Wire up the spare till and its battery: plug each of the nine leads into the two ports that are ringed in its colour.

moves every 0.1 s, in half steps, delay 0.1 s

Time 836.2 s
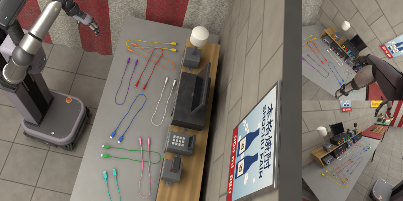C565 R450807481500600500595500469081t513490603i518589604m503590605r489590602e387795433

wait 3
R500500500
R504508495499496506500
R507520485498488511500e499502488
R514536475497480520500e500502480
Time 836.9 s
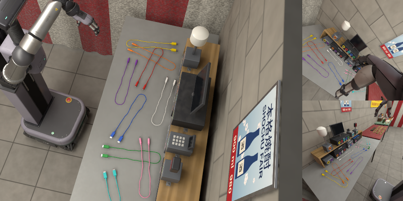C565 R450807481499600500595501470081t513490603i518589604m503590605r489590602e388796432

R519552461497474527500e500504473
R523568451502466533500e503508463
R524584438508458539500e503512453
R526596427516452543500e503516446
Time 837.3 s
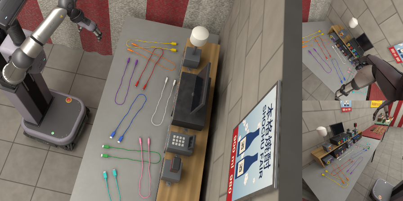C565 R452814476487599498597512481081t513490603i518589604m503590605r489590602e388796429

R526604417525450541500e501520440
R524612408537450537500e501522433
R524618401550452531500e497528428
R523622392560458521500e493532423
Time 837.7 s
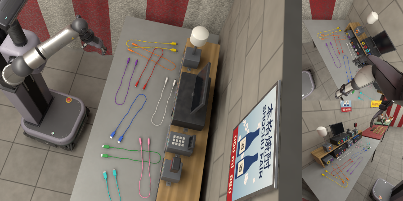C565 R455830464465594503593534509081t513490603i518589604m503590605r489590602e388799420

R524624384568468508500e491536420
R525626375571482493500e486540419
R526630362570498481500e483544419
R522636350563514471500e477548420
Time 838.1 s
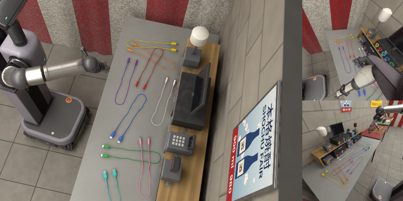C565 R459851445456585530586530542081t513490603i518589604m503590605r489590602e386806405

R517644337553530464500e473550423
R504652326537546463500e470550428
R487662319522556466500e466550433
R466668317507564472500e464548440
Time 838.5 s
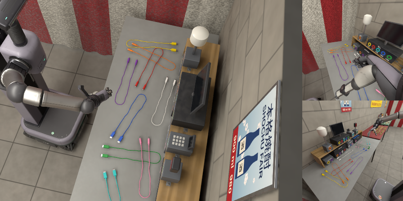C565 R462870424474579556593505536081t513490603i518589604m503590605r489590602e382812396

R445670322494564482500e464546447
R424668335485562493500e466544453
R407658352481558501500e467538462
R398642374479550508500e469534468
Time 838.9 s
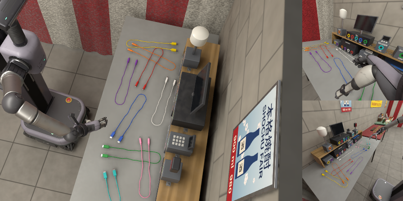C565 R456896396504579562600492503081t513490603i518589604m503590605r489590602e377819387

R399622398479542513500e474528474
R408600421482532516500e479522481
R426574445485524513500e485516486
R449546468490514510500
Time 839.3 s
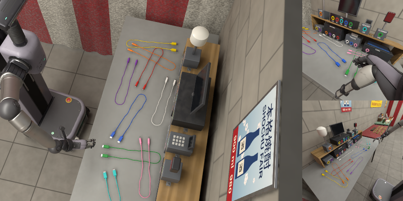C565 R441917378514585551598497479081t513490603i518589604m503590605r489590602e372824382

R474524484
R489508495
hold
hold
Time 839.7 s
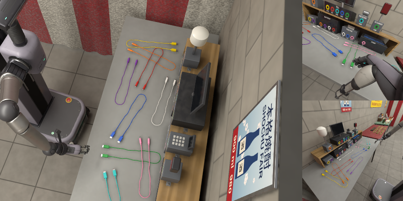C565 R435923374513587547596500473081t513490603i518589604m503590605r489590602e371826381

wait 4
R501496504
hold
hold
hold
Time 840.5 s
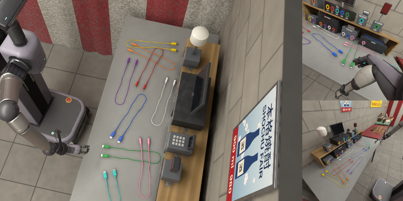C565 R435923374513587547596500473081t513490603i518589604m503590605r489590602e371825381

hold
Rm500498500
Ri498500500m500484499r500491501
Ri496500500m500463488r500464495
Ri496500500m501453468r502446473
Ri497500500m502463463r502455456
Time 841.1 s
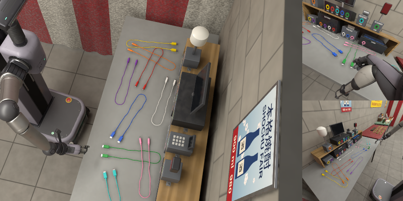C565 R435923374513587547596500473074t513490603i515589604m503563600r489567602e371825381

Rm502483472r502478462
hold
Rm500498494r500499494
Rm500500496r500500495
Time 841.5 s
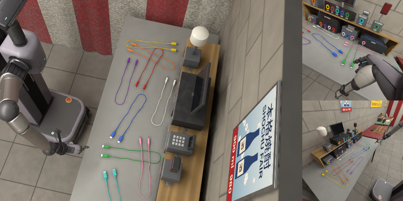C565 R435923374513587547596500473061t513490603i513589604m505537566r491533560e371825381

B504499503
Rm500500498 B513497510
B526494521
B540491531
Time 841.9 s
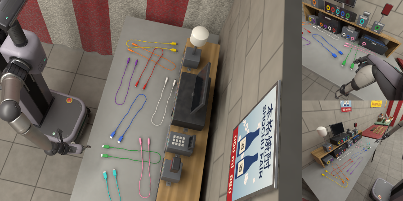C565 R441922374512587547597499476061t513489603i513589604m505537563r491533556e379825379

B551489539
B558487545
B561487548
B562487549
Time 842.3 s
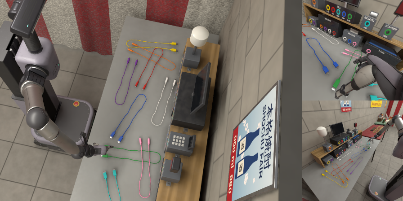C565 R472923374507587548599500486061t513489603i513589604m505536562r491533556e403825374

B560488547
B555489543
B546490537
B535492528
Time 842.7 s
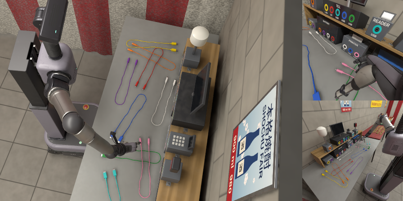C565 R512924380499587549600500501061t513489603i513589604m505536562r491533556e448825369

B522495518
B509498508
hold
hold
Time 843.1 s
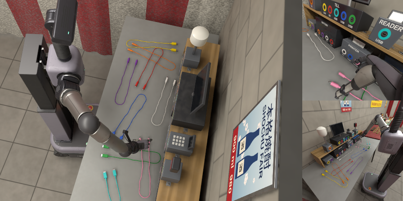C565 R519923382498587548600500504061t513489603i513589604m505536562r491533556e456825369

hold
hold
hold
hold
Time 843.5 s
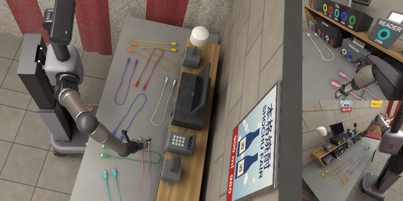C565 R519923382498587548600500504061t513489603i513589604m505536562r491533556e456825370

hold
R518514497t500504501i500496501
R537534493t500509500i499490499
R558564488t500511497i500487494
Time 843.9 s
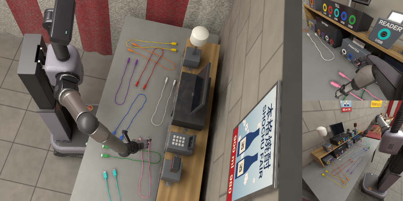C565 R521925382498587548600500504055t513493604i513584605m505536562r491533556e458827370

R567588486t500513490i500486487
R558592488500502500500t500512487i500489488
R541582492t500511489i500490492
R522554496t501511494i501490498
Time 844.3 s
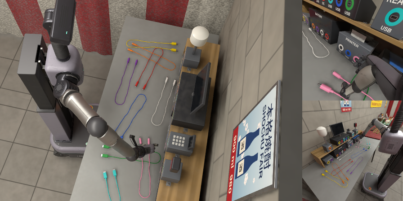C565 R530937379497587549600500504033t513507594i513569593m505536562r491533555e466838370

Rt501511498i501495500
Rt501505499i501495500
Rt500502500i500497500
hold
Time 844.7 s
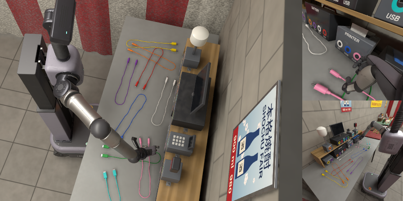C565 R532942379498587549600500504018t514518590i514561592m505536562r491533555e469845370

hold
Rt500503500i500499500
R498502504t500505499i501494498m500500499r500500499
R496516515t500501499i500498499m500501500r501500500
R496534528500502500500t501505498i501494497m500500498r500501498e504524499
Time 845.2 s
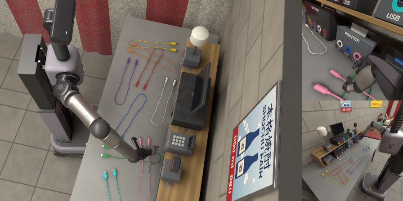C565 R532943379498587548600500504013t514521590i515556591m505536562r491533555e469846370

R495552541500504500500t500499501i499503501m500500501r500500501e508536501
R494562546499506498500
R495558544t500498501i499504502r500500501
R495548534
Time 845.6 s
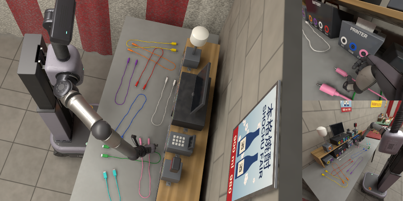C565 R531950385499587549600500502014t514521591i514558591m505536562r492534556e469850370

R498532521
hold
hold
Rt500504500i500496500
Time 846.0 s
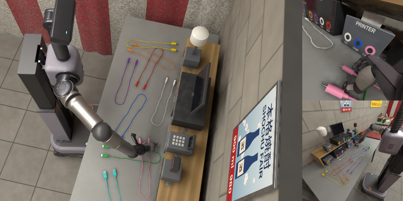C565 R531955388500588548600499501015t514520590i514558592m505536563r492534555e470855370

Rt500505500i500495500
hold
Ri501495500
Ri501495500
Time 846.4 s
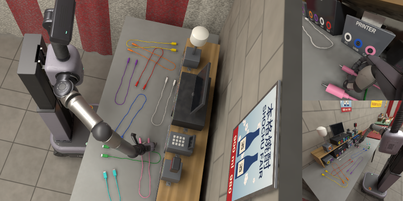C565 R531955388500588548600499501009t515524590i515554591m505536563r492534555e470855370

Rt500502500i501495500
Rt499503500i500495500
Ri500495500
Rt500499500i500499500
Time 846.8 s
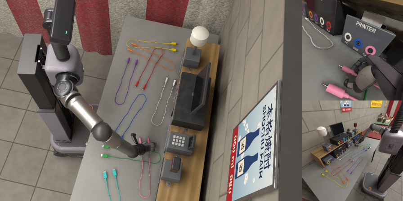C565 R531955388500588548600499501004t515526590i515548592m505536563r492534555e470855370

Rt500504499i501496498m500500499r500500499
Rt501508497i502492496m500500497r500500497
Rt501510496i502490495
Rm500500497
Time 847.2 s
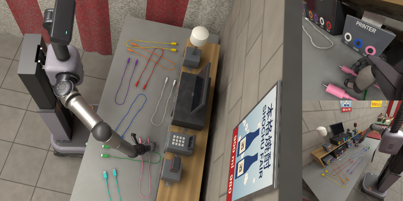C565 R531955388500588548600499501003t515527590i516547591m505536561r492534554e470855370

R498500501t501510496m500500497r500500498
Ri500491495r500500498
Rm500500497r500500498
Rr500500498
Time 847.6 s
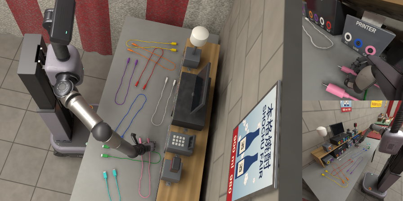C565 R531955388500588548600499501002t515527590i519547592m505537557r492534551e470855370

hold
Rm500500498r500501498
R498496501t501512495i499489494m500500498r500501498
R498478501t501513494i499488493m500500498
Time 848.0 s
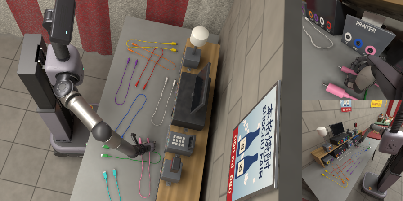C565 R531955388500588548600499501002t515527590i518547592m505537555r492535549e470855370

R497456500500502500500i500488492m500501498
R489432495500514500500t501509496i502491495r500501499
R478424494500526500500t500506498i501494497
R472436493500534500500e404474436
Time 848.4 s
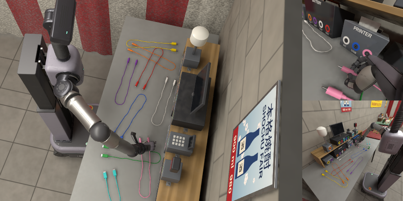C565 R530947387503588548600499495002t514527590i520546592m505538553r492536547e464849366

R464462509502528503500e391518431
R468478514505526504500
R472482503502526503500
R477478485497530500500
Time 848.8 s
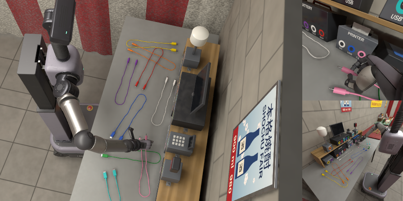C565 R526943389508587549598501482003t514527591i516547592m505538553r492536547e451851358

R478476476496532498500
R482474479495532496500
R482478486498530497500
R467474485499546498500
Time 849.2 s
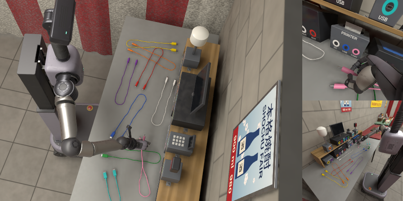C565 R523940386516588546594501466003t514527591i516547592m505538553r492536547e436861353

R447462479499572498500
R447460464499598498500
R466468446499612498500t501507497i501493496
R494486428499618498500t501509496i501491495
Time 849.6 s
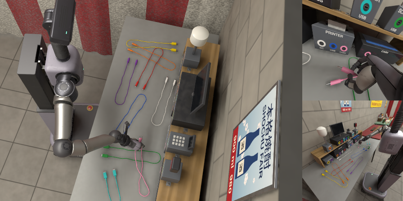C565 R516935382531588536575501434003t514527591i516547592m505538553r492536547e426862352

R518502415499620498500t501510495i502490494
R530512406499620498500t501511495i502489493
R537516404497622500500t502512494i503488492
R540524406497612500500t502513493i502487491
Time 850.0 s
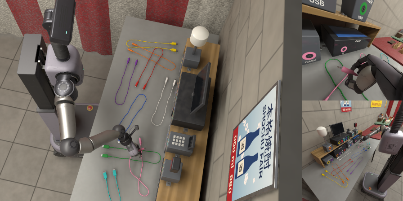C565 R519936365548588507513501401002t513527590i517547592m505538553r492536547e439860354

R547538411498598501500i501488492
R549550425498572501500
R545556443
R533544464
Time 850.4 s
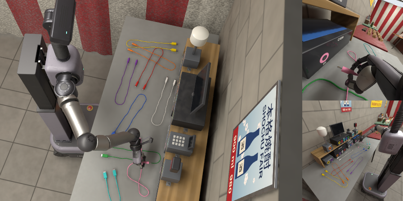C565 R526943352545588485469500405002t513527590i517546592m505538553r492536547e456861361

R519528481
hold
Rt502509496i501491495
Rt501506498i500494497
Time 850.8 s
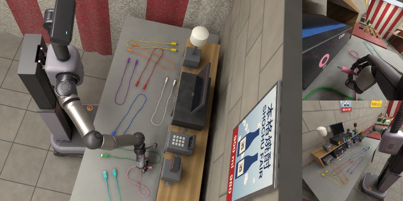C565 R528947349545588484466500406002t513527590i517546592m505538553r492536547e460863363

hold
Rt502506497
R510498497500500497500
R526500491501498494500
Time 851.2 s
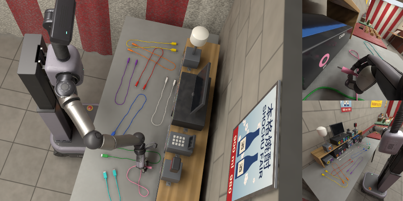C565 R529947349545588484467500406003t513527590i515547592m505538553r492536547e460863363

R539502486501496494500
R547502483501496494500
R544500485501496494500
R534498492
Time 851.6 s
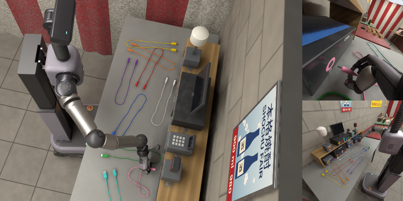C565 R534947347547587485468501405003t514527590i515547592m505538553r492536547e462864364

R524496500
R516494505
R510494507
R509494506t501508497i502492495
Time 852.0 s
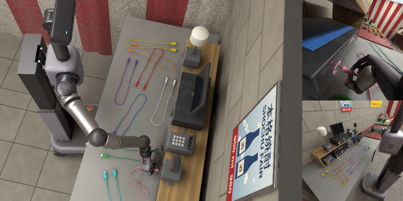C565 R538947346549586486469502405003t513527590i515547592m505538553r492536547e465865366

Rt501509497i502491495
Rt501510496i502490494
Rt503511496i501489494
Rt503510496i501490495
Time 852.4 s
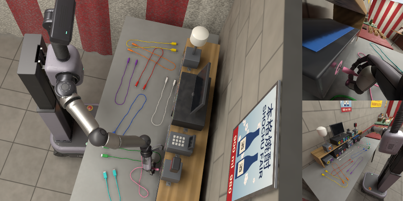C565 R539947346549586486469502405002t512527590i516547591m505538553r492536547e465865367

Rt503512495i502489494
Rt504513494i503488492
hold
Rt503509497i502491495
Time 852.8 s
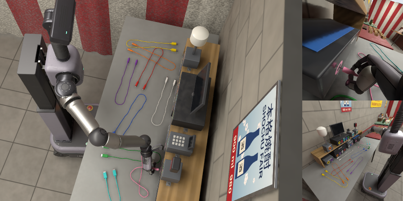C565 R539947346549586486469502405002t512527590i516546592m505538553r492536547e465865367

Rt503508497i502492496
Rt503510496i502491495
Rt503511495i501490494
Rt503512494i499489493
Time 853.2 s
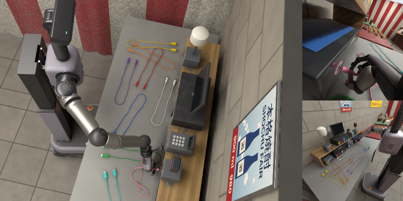C565 R538947346549586486469502405002t512527590i520546592m505538553r492536547e465865367

Rt503512494
R505498504t504513494i503487492
R511498505t504514493i503486491
R516498505t504516492i503485490
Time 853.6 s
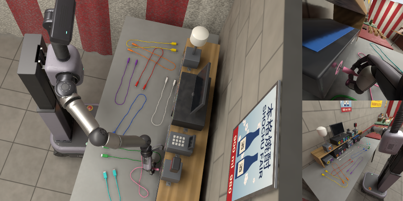C565 R539947346549586486469502405002t512528590i516547592m505538553r492536547e465865367

R520498507t505518490i504483487
R521498509t506521488i505480485
R520498510t506523485i505478482
R518498511t507525483i506477480
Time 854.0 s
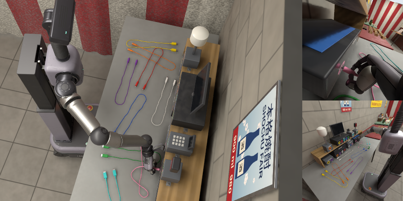C565 R540947347549586485468502405001t512528589i516547591m505538553r492536547e467865368

R519498513t507526482i506475478
hold
hold
Rt507524483
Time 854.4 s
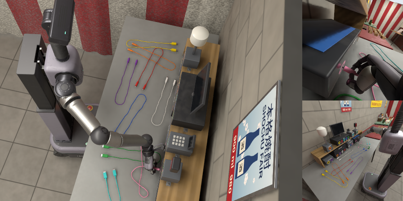C565 R541947347548586485468502405000t511530589i515548592m505538553r492536547e468865369

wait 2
R518498504501494494500
R519498499500490490500
R518496501500490490500
R519494506500492493500
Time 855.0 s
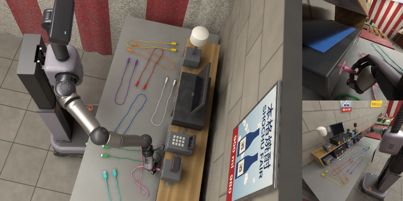C565 R541947347552584486470503405000t511530589i515548592m505538553r492536547e467865368

R518496507
R518498504t508525482i507473477
R516500501
R516502498
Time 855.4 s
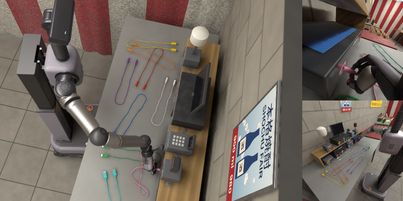C565 R541946347553584487471503404000t510531589i515548592m505538553r492536547e466865368

R517500503
R516498505
hold
hold
hold
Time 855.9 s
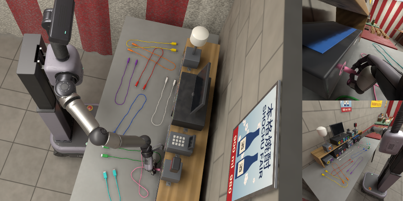C565 R541947347553584487472503404000t510531589i515548592m505538553r492536547e466865368

R519500506
R523502508
R524504510
R525504511
R523502508
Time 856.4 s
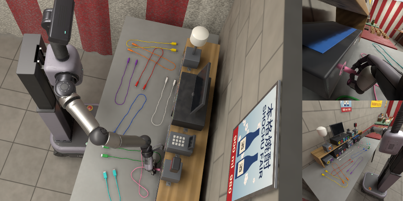C565 R542947347553584486471503404000t510531589i515548592m505538553r492536547e467865368

R521500505
R520498503
R518496501
R520498503
R519500506
